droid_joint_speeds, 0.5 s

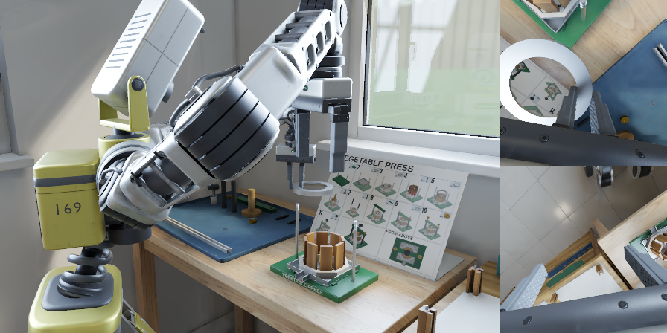R joints 147 61 -108 104 -55 115 -134, 330 -301 404, 0 0 -100, 0 100 0, 110. L joints 99 40 -92 81 -83 95 -83, 517 221 205, 0 0 -100, -82 57 0, 18. Torso joints 344. Base. Camera 42 -881 535, 28 93 -22, 96 -29 -2

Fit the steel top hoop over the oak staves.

[0.00, 0.00, 0.00, 0.00, 0.00, 0.00, 0.00, 0.00, -0.02, -0.50, 0.09, -0.05, 0.02, 0.03, -0.59, 1.00, 0.000, 0.000, 0.000, 0.000]
